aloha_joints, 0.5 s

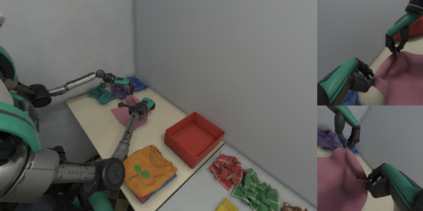R joints 40 12 -49 74 19 -33 16, 612 50 80, 34 21 -92, 77 49 40, 1, tips 16 43 122, 22 60 125, 3 58 125, -12 54 122, -28 56 109. L joints 21 25 -7 87 56 -48 -35, 604 219 108, 34 -20 -92, -79 48 -39, 1, tips 16 -41 123, 22 -57 126, 4 -56 125, -13 -51 122, -27 -53 109. Torso joints 311. Base. Camera 166 -516 707, 54 55 -63, 76 -65 8
[0.373, 0.428, -0.130, 1.510, 0.983, -0.842, -0.611, 0.01, 0.016, -0.041, 0.123, 0.022, -0.057, 0.126, 0.004, -0.056, 0.125, -0.013, -0.051, 0.122, -0.027, -0.053, 0.109, 0.695, 0.207, -0.860, 1.296, 0.338, -0.573, 0.288, 0.01, 0.016, 0.043, 0.122, 0.022, 0.060, 0.125, 0.003, 0.058, 0.125, -0.012, 0.054, 0.122, -0.028, 0.056, 0.109, 0.311, 0.000, 0.000, 0.000]

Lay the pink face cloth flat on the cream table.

[0.137, 0.440, -0.042, 1.670, 1.143, -0.704, -0.763, 0.00, 0.017, -0.055, 0.117, 0.021, -0.047, 0.122, 0.004, -0.052, 0.123, -0.013, -0.050, 0.122, -0.027, -0.053, 0.109, 0.528, 0.235, -0.794, 1.416, 0.157, -0.437, 0.346, 0.00, 0.017, 0.054, 0.118, 0.021, 0.049, 0.122, 0.004, 0.054, 0.123, -0.012, 0.054, 0.122, -0.028, 0.056, 0.110, 0.311, 0.000, 0.000, 0.000]
